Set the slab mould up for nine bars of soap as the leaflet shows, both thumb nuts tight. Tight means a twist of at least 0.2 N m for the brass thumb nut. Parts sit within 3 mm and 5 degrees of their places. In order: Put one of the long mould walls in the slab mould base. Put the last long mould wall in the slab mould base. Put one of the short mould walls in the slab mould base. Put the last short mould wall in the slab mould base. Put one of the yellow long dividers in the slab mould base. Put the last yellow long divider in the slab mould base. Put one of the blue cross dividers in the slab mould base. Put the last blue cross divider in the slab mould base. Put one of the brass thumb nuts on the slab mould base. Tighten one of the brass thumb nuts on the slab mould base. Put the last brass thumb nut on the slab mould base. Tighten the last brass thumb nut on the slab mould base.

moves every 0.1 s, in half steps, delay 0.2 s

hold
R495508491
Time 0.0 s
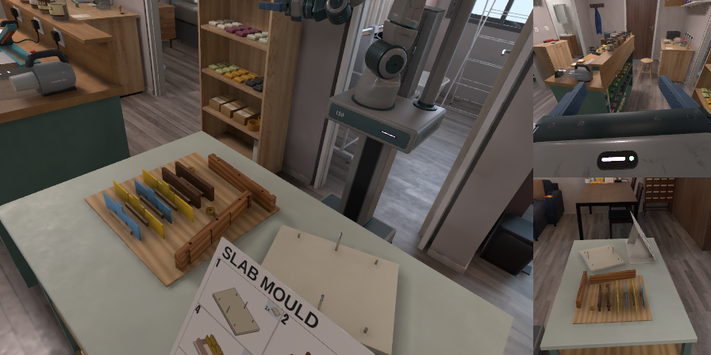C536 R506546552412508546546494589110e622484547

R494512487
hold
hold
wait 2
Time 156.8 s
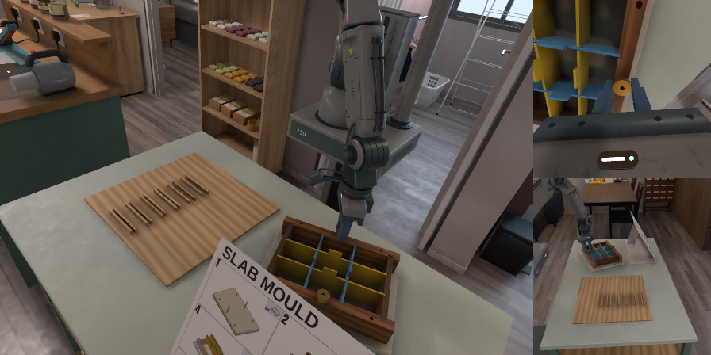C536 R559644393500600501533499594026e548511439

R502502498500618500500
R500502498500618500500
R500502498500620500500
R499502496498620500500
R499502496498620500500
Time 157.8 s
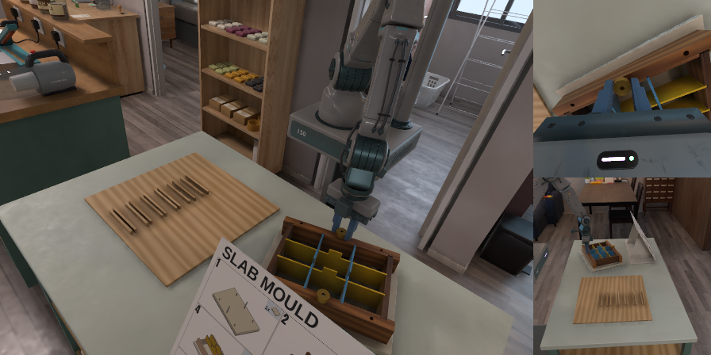C536 R559644393500600501555501416026e572510436

R498502498500620500500
R498502498500620500500
R498502498500612502500
R498500498500570502500
hold
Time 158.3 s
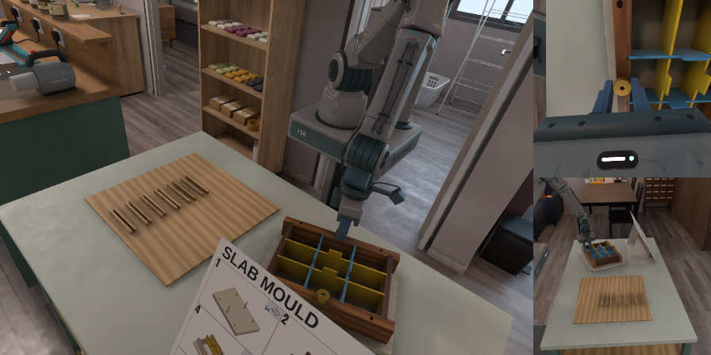C536 R559644393500600501450500413026e584513435

R498500500498504500500
hold
hold
R498502500500450500510
R498502500500400500509
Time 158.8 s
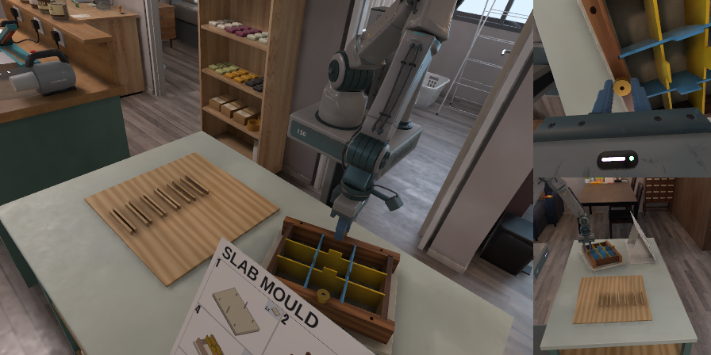C536 R559644393500600500441500419026e585513435

R498500500500382500500
R500498500500382502500
R502498500500380502500
R500500500500380500500
R498500500500382500500
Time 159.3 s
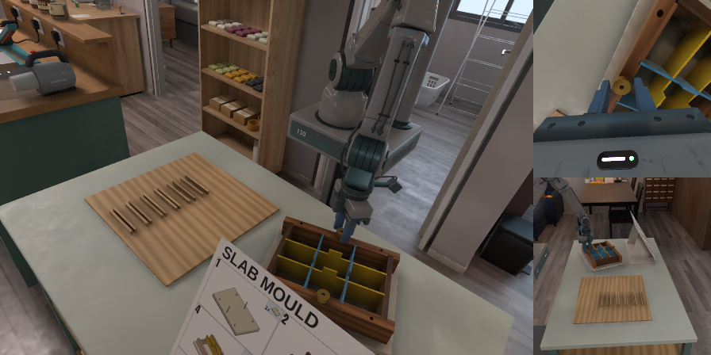C536 R559644393499600500539501408035e574510436

R500500500500382500500
R502500500502382500500
R500500500502382500500
R498500500500382500500e462500504
R500500502500382500500
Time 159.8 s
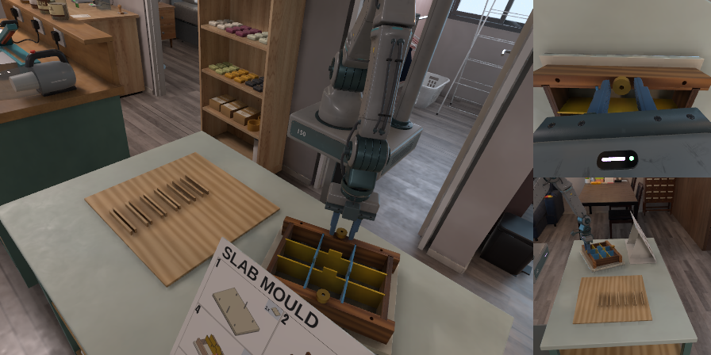C536 R559645393500600501600500495035e562510437

R500500502500382500500
R498500500500382500500
R498500500500382500500
R502500500500382500500
R502500500500382500500
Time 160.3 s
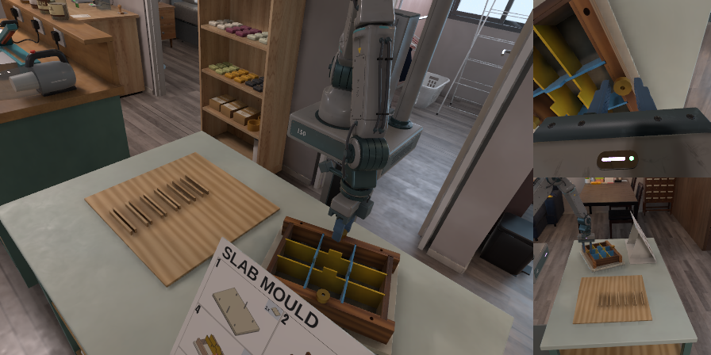C536 R559645393500600500548500588035e551511439

R500500500500382500500
R498500500500382500500
R500500500500382500500
R500500502500382500500
R500500500500382500500
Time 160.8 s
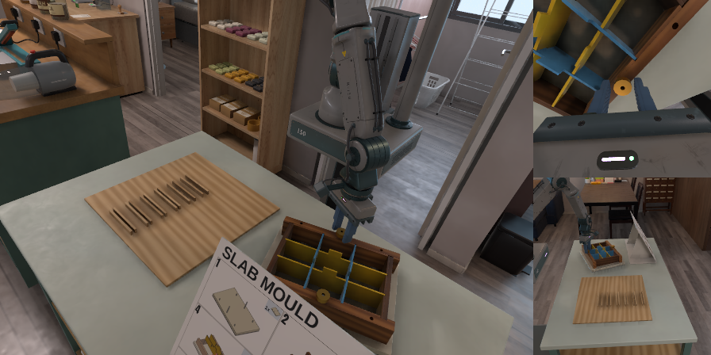C536 R559645393500600501434500575035e538515441

R500500500500382500500
R500500500500398500484
R500502500500480500500
R500502500500568500500
R500502500500612500500
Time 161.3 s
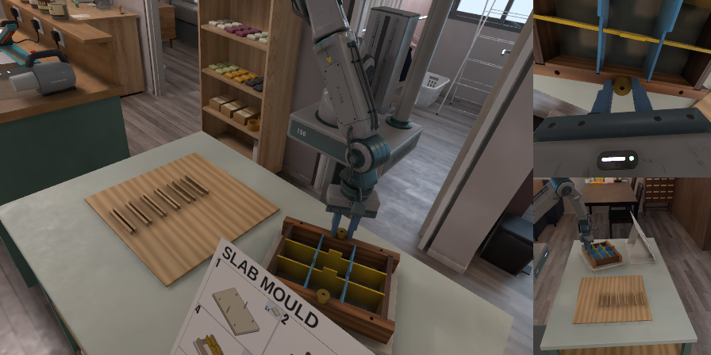C536 R559645393500600501401500514026e528519442

R500502500500622500500
R500502500500622500500
R500502500500620500504
R500502500500620500500
R500502500500620500500
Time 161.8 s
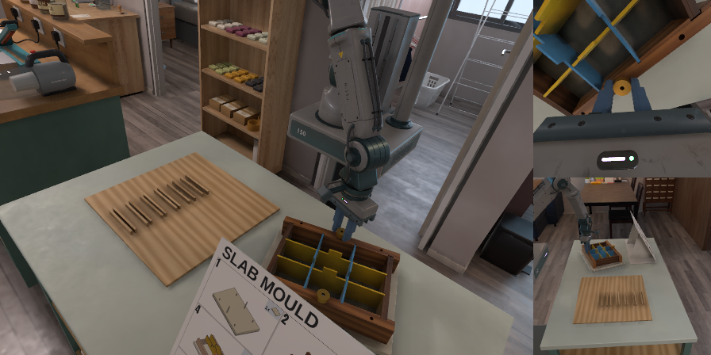C536 R559645393500600501467499594026e540514440

R500502500500618500500e557486491
R500502500500618500500
R502502498500620502500
R502502498500620502500
R500502498498618500500
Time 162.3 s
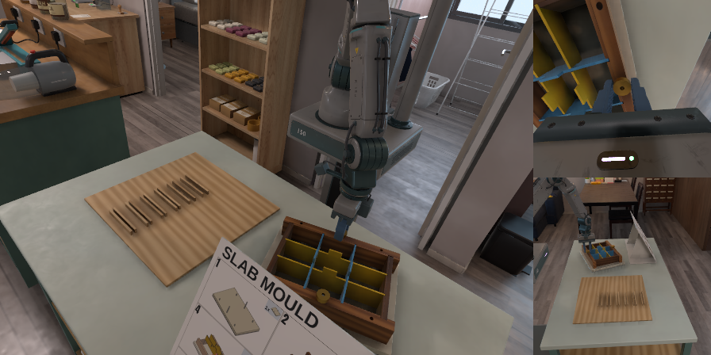C536 R559645393500600501571500571027e554510438

R500502498498618500500
R500500498500618500500
R500500498500620500500
R500500498498620500500
R500500498498618500500
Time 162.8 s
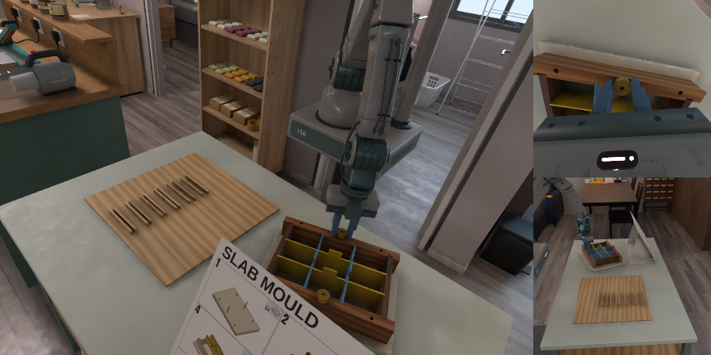C536 R559645393500600501595500468027e566510437

R500500498500618500500
R498500498500618500500
R498502498498618500500
R498502498498620500500
R498502498500620500500
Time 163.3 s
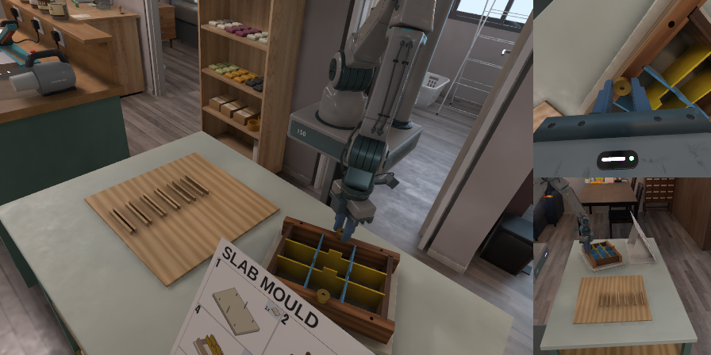C536 R559644393500600500513500401027e577511435

R498500498500610500500
R498500498500568502500
R498500500500524502500
hold
R498500500498500500500
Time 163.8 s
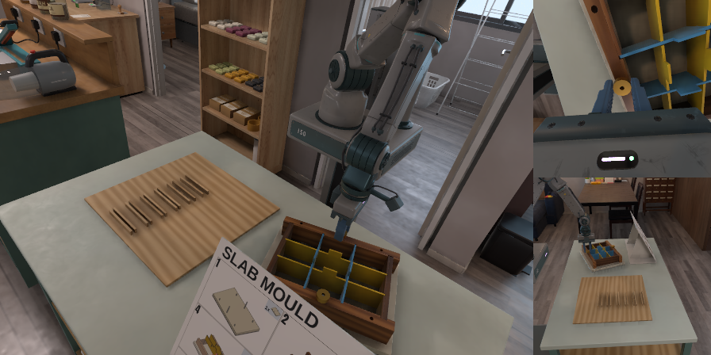C536 R558644393499600501441500419027e586513434

hold
hold
R498500500500450500510
R498500500500400500509
R498500500500382500500
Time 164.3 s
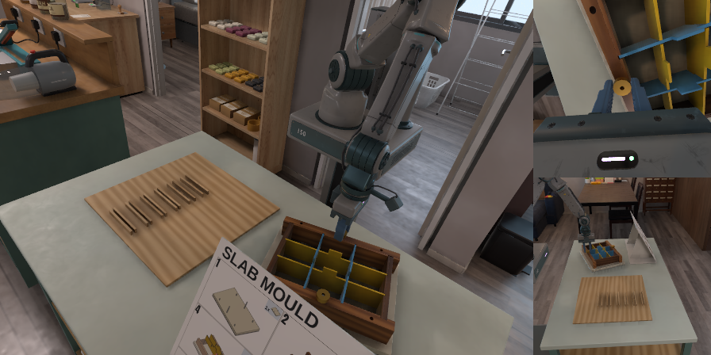C536 R559644393500600500452500412028e584513434

R500500500500380502500
R502500500500380502500
R500500500500382500500
R498500500502382500500
R500500500502382500500
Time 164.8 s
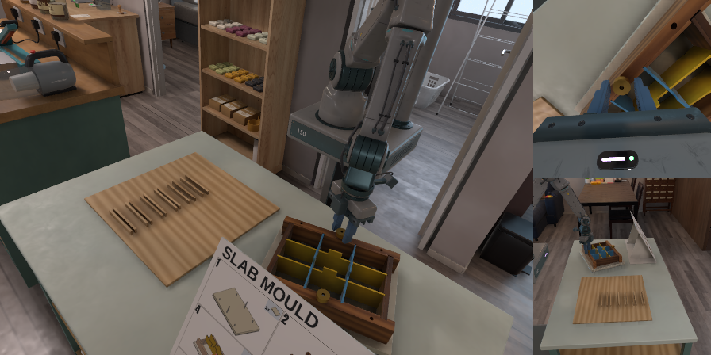C536 R558645393499600500558500419036e572510436

R502500500500382500500
R500500502500382500500
R498500502500382500500
R500500500500382500500
R500500500500382500500
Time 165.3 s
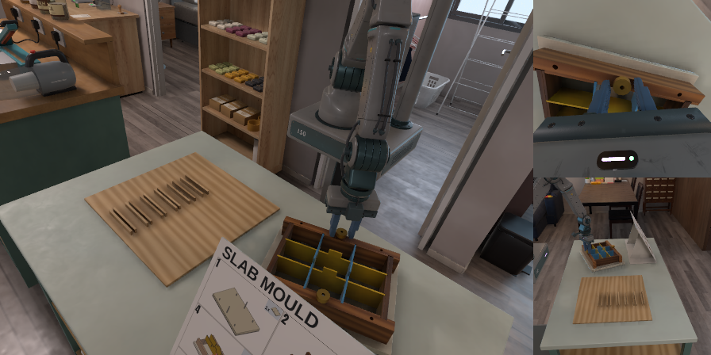C536 R559645393500600500599500517036e560510437

R500500500500382500500
R500500500502382500500
R500500500500382500500
R500500500500382500500
R500500502500382500500
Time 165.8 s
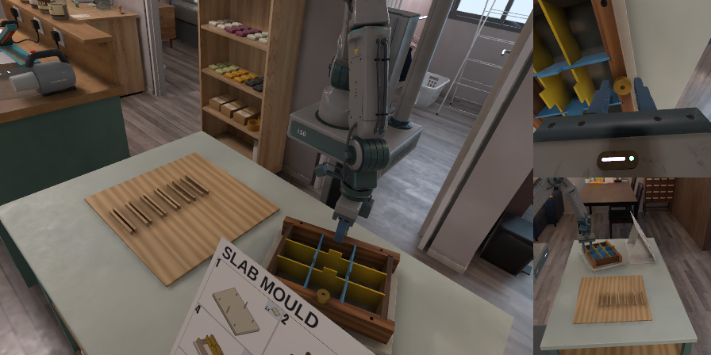C536 R559645393500600501528499596036e547512439

R498500500500382500500
R500500500500382500500
R500500500500382500500
R500500500500382500500
R500500500500380500500e461520508
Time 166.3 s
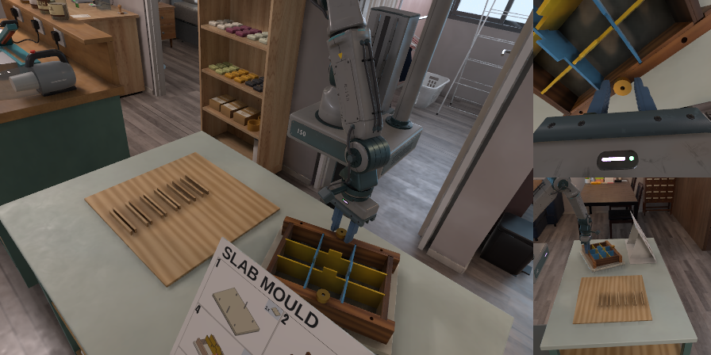C536 R559645393500600501426499567036e535516441

R500500500500398500484
R500500502500480500500
R500500502500570500500
R500500502500612500500
R500500502500620500500
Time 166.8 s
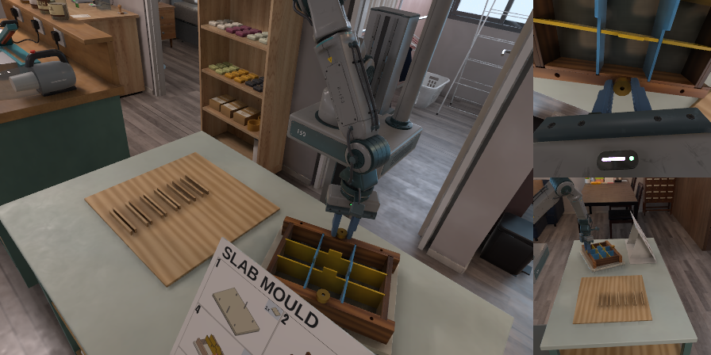C536 R559645393500600501405500533026e531518442

R500500502500620500500
R500500500500620500500
R500500500500620500500
R502500500500620500500
R502500500500620500500
